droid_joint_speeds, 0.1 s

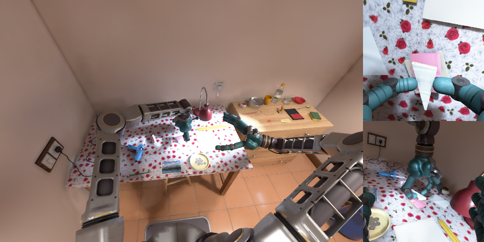R joints 60 45 18 97 55 75 -74, 654 -358 973, 47 88 -7, 86 -43 29, 202, tips 0 -119 232, 37 116 235, 0 116 235, -37 116 235. L joints 6 73 47 78 99 -66 -103, 810 -103 798, 19 0 -98, -96 -23 -18, 27, tips 0 32 208, 37 -139 224, 0 -23 210, -37 -139 225. Torso joints 26. Camera 57 -12 1730, 69 -7 -72, -11 -99 0

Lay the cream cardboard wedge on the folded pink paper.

[0.00, 0.00, 0.00, 0.00, 0.00, 0.00, 0.00, 0.00, 0.000, 0.000, 0.000, 0.000, 0.000, 0.000, 0.000, 0.000, 0.000, 0.000, 0.000, 0.000, -0.04, 0.14, -0.03, -0.20, 0.07, -0.06, -0.13, 0.94, 0.000, 0.000, 0.000, 0.000, 0.000, 0.000, 0.000, 0.000, 0.000, 0.000, 0.000, 0.000, 0.000]
